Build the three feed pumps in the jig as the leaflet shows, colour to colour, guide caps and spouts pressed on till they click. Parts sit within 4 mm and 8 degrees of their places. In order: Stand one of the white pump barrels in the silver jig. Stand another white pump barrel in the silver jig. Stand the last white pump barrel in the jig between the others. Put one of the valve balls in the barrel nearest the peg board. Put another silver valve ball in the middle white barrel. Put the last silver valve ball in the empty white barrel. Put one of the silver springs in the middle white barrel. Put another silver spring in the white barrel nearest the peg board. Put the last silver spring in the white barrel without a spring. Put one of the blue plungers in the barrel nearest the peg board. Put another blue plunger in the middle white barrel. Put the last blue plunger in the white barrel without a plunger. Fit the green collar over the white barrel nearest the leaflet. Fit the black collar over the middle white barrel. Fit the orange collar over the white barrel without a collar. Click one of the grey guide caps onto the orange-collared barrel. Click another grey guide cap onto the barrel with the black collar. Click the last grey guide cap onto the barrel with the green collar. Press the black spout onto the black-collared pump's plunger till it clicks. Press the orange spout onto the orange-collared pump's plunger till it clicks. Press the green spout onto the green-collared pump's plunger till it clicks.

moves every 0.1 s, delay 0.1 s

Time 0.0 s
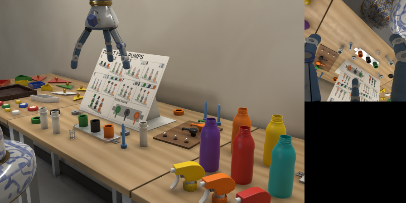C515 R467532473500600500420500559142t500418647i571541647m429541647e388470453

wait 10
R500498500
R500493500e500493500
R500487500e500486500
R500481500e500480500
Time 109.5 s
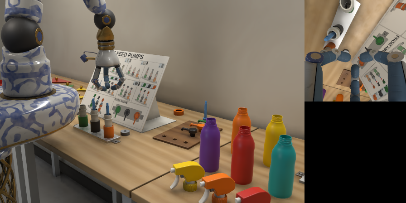C515 R460568540501600502571498570021t500481633i516509632m484509632e418438520

hold
hold
hold
hold
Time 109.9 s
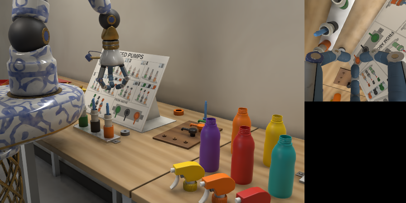C515 R464568544501600502571498570021t500481633i516509632m484509632e422438524

hold
hold
hold
hold
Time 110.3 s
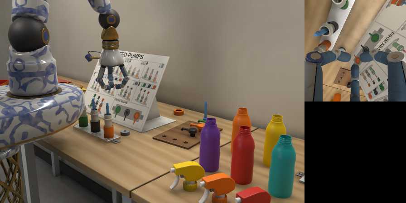C515 R464568543501600502571498570021t500481633i516509632m484509632e422438523

R510491502
R520480504
R531472506
R539469507
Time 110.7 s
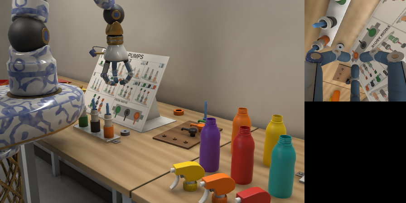C515 R468564544501600502571498570021t500481633i516509632m484509632e422438522

R543467508
R544468508
R544469508
R545469508
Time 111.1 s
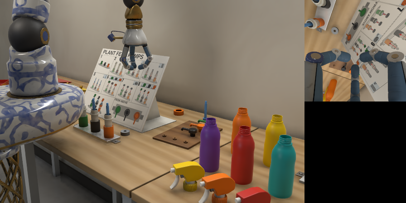C515 R488549547501600502571498570021t500481633i516509632m484509632e425438522

R546471508
R547473508500500500500
R549479508
R550487509500500500500e532524521
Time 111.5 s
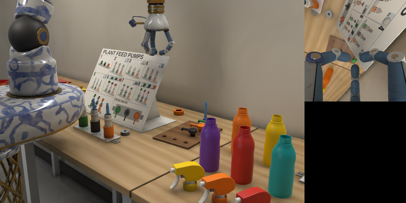C515 R507536550500600501571499570021t500481633i516509632m484509632e434442527

R551501509
R550515510
R545528509
R539536509
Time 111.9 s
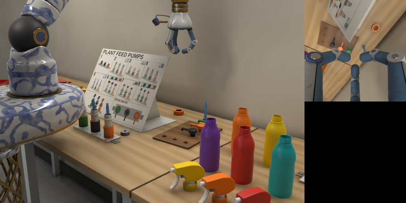C515 R528538554500600500571500570021t500481633i516509632m484509632e449455535

R536542509500501499500
R533545508
R530548508
R528548508
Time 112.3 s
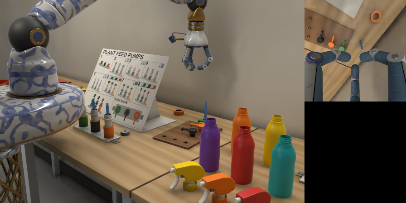C515 R543556557500600499572501570021t500481633i516509632m484509632e465471539

R525549507
R522549507501501500500
R515541505
R508532503
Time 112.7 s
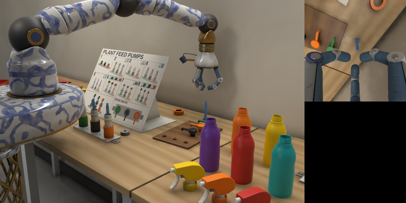C515 R553575560499600499572501569021t500481633i516509632m484509632e477491538

R503518502
R501506500501500499500
R501500500
hold
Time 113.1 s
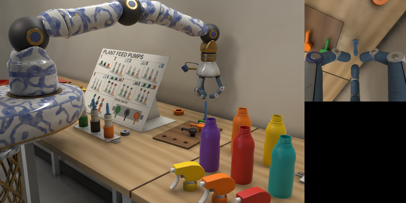C515 R555582560500600500572500570021t500481633i516509632m484509632e480499537

hold
R499512500
R499524501
R500527501
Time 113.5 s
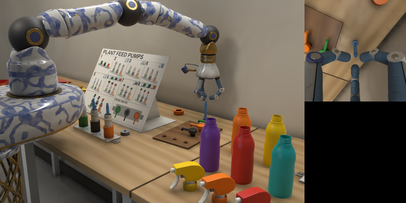C515 R554585560500600500572500570021t500481633i516509632m484509632e480499537

R500523500
R500512500
R500504500
R500500500
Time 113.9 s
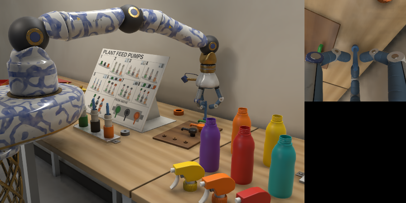C515 R554593561500600500572500570021t500481633i516509632m484509632e481505537

hold
Rt500503500i498499501m502499501
Rt500505500i496498501m504498501
Rt500505500
Rt500504500i495498500m505498500
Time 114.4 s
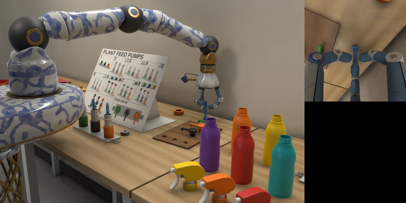C515 R554593561500600500572500570015t500485633i514508633m486508633e481505537

Rt500504500i495497500m505497500
Rt500504500i495497500m505497500
Rt500502500i499499499m505497499
Rt500503498i495497496m505497496
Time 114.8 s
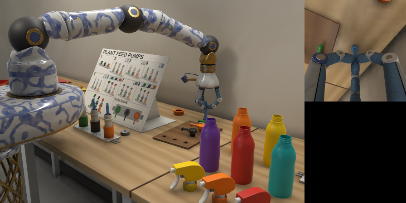C515 R554593561500600500572500570007t500489633i510506634m490506634e481505537

Rt500508493i487493489m512493489
Rt500513489i481490483m517490483
R500498499t500510493i485492488m513492488
R500490496e497493503
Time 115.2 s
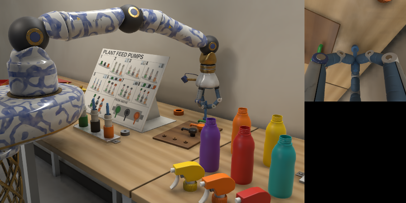C515 R554593561500600500572500570004t500490632i509505632m492505632e481505537

R500482491
R498476478t500510493i485492488m514492488
R495474463
R488474455t500511492i483491486m515491486
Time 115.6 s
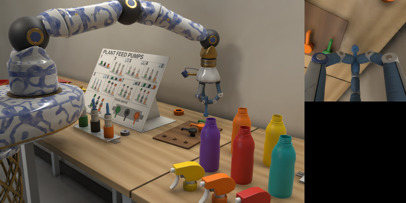C515 R554585554500600500572500570004t500490632i509505632m492505632e479498537

R481476454t500512491i482490484m517490484
R472478458t500513489i480489482m518489482
R466479463499501500500
R459480469e472458496
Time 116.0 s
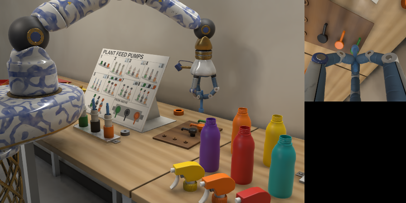C515 R544575536500600501572499569004t500490632i509505632m492505632e473478533

R454481474t500513490
R449483482
R447485489499501501500
R446488497
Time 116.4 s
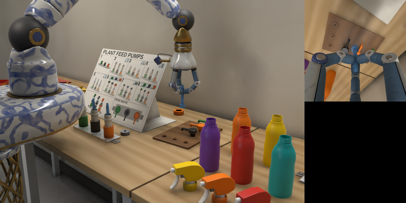C515 R524568526501600501573498569004t500490632i509505632m492505632e460459531

R445489503
R445491509
R447493514499501501500e462481499
R447495519e462484499
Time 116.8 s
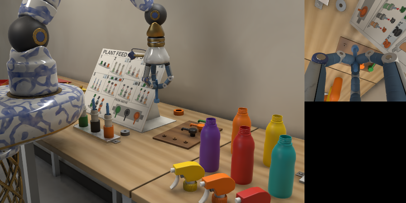C515 R502564528501600501573499568004t500490632i509505632m492505632e444447527

R448496523
R449497525
R450498526
R451499527499501501500
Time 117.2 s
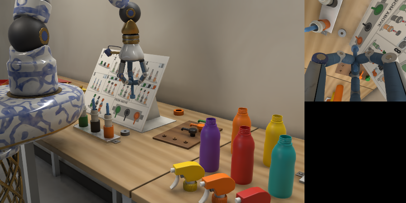C515 R483563537501600500574499567004t500490632i509505632m492505632e428440525

R451499529
R453500530
R455500529
R463500524e481500501
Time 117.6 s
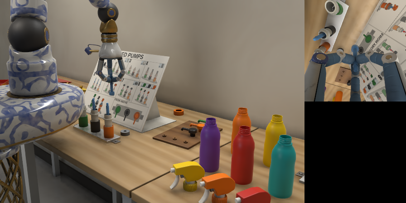C515 R462563549501600499574500567004t500490632i509505632m492505632e417438523

R472500518
R486500510
R496500504
R500500500
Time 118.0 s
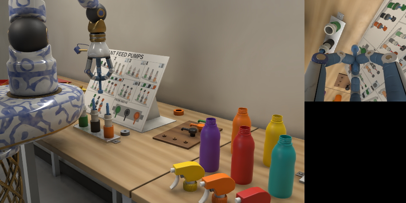C515 R450563557501600499574500567004t500490632i509505632m492505632e411438524

hold
B499500500
B490500500
R500500500 B475500500
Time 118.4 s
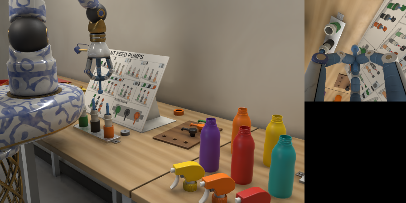C515 R450563557500600500574500567004t500490632i509505632m492505632e411438524

R498499499501500500500 B461500500
R498499498 B455500500
B458500499
B470500499
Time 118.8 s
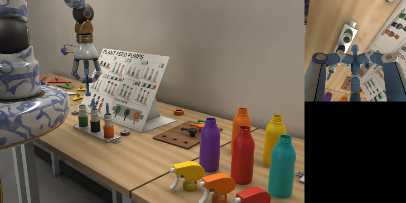C515 R439563546500600500574500567004t500490632i509505632m492505632e401438514

hold
hold
hold
hold
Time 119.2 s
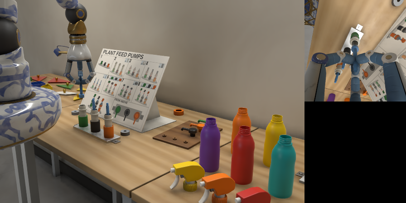C515 R436563543500600500575500567004t500490632i509505632m492505632e396437509

hold
hold
R500501500
R500508499
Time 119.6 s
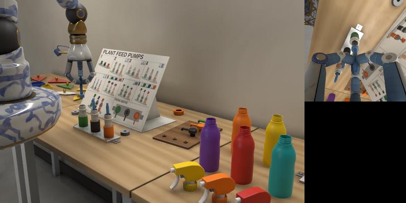C515 R435563543500600500575500567004t500490632i509505632m492505632e396438509

R500515499501500499500
R500518500
R500516499501500499500
R500516499
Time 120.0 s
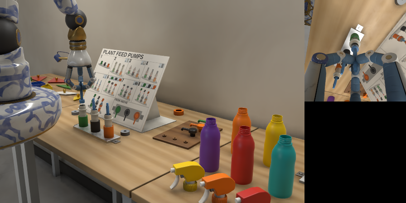C515 R435568542501600501574499567004t500490632i509505632m492505632e397439513

R500517500501500500500
R499520500
R500525499
R500524500
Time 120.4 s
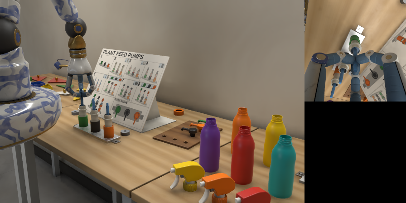C515 R435576542501600502574498567004t500490631i509505632m492505632e400442518

R500518500
R500511500
hold
hold
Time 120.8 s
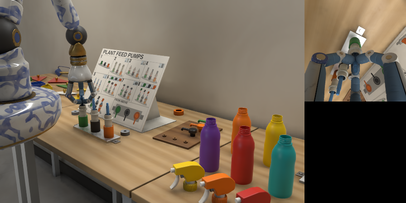C515 R435582542501600502575497567004t500490631i509505632m492505631e404446523

Ri480490483m518488484
hold
hold
hold
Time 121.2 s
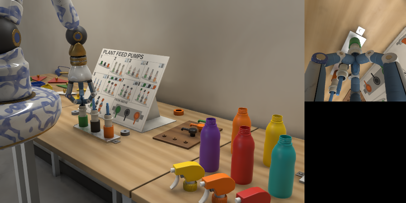C515 R435582542501600502574497567004t500490631i509505632m492505632e405446523

hold
hold
hold
hold
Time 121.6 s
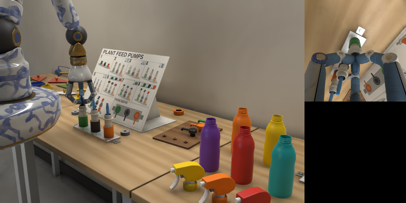C515 R435582542501600502574497567004t500490631i509505632m492505632e405446523

hold
hold
hold
hold
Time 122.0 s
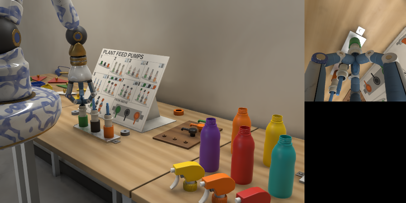C515 R435582542501600502574497567004t500490631i509505632m492505632e405446523

hold
hold
hold
hold
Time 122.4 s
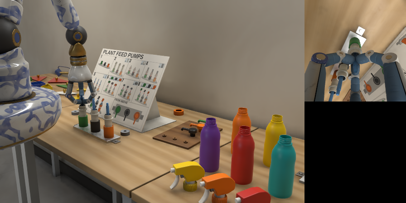C515 R435582542501600502574497567004t500490631i509505632m492505632e405446523

hold
hold
hold
hold
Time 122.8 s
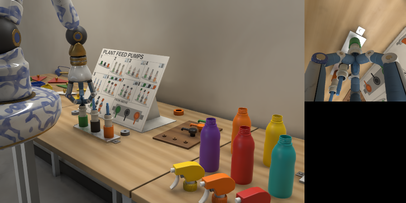C515 R435582542501600502574497567004t500490631i509505632m492505632e405446523

hold
hold
hold
hold
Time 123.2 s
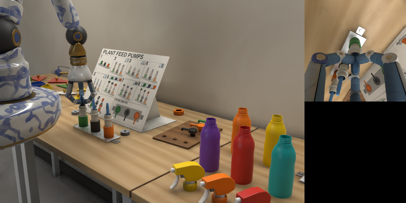C515 R435582542501600502574497567004t500490631i509505632m492505632e405446523

hold
hold
hold
hold
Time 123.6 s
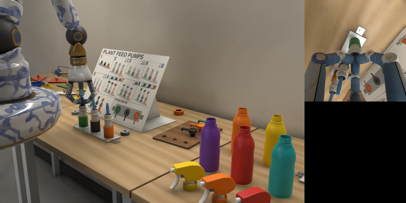C515 R435582542501600502574497567004t500490631i509505632m492505632e405446523

hold
hold
hold
hold
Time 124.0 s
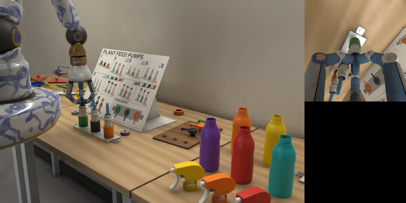C515 R435582542501600502574498567004t500490631i509505632m492505632e405446523

hold
hold
hold
hold
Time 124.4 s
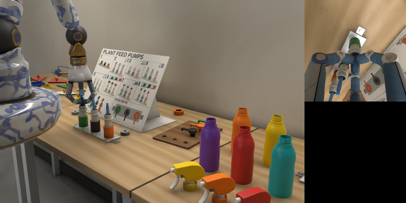C515 R435582542501600502574498567004t500490631i509505632m492505632e405446523

hold
hold
hold
hold
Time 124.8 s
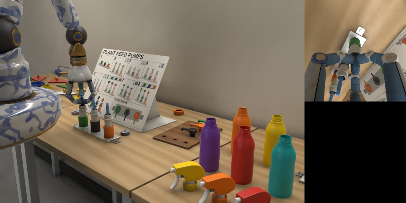C515 R435582542501600502574498567004t500490631i509505632m492505632e405446523

hold
hold
hold
hold
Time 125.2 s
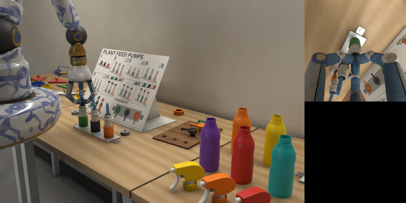C515 R435582542501600502574498567004t500490631i509505632m492505632e405446523

hold
hold
hold
hold
